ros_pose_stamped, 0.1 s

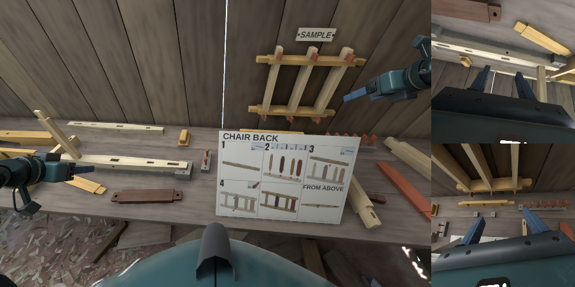R 570 -452 342, 67 9 -73, 12 -99 0, 82. L 424 421 179, 67 -5 -74, 9 100 1, 54. Base. Head 0 43. Camera 112 0 574, 73 0 -68, 0 -100 0
right_pose: {position: {x: 0.5702, y: -0.4522, z: 0.3420}, orientation: {x: -0.929, y: -0.058, z: -0.364, w: 0.024}}
right_gripper: {position: 0.0822}
left_pose: {position: {x: 0.4241, y: 0.4215, z: 0.1791}, orientation: {x: 0.044, y: 0.933, z: -0.012, w: 0.358}}
left_gripper: {position: 0.0539}
base: {forward: 0.0000, left: 0.0000, turn_left: 0.000}
head: {pan: -0.001, tilt: 0.750}

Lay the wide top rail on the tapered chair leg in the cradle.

right_pose: {position: {x: 0.5702, y: -0.4526, z: 0.3418}, orientation: {x: -0.929, y: -0.058, z: -0.364, w: 0.024}}
left_pose: {position: {x: 0.4240, y: 0.4212, z: 0.1793}, orientation: {x: 0.044, y: 0.933, z: -0.012, w: 0.358}}
base: {forward: -0.0051, left: -0.0334, turn_left: -0.019}
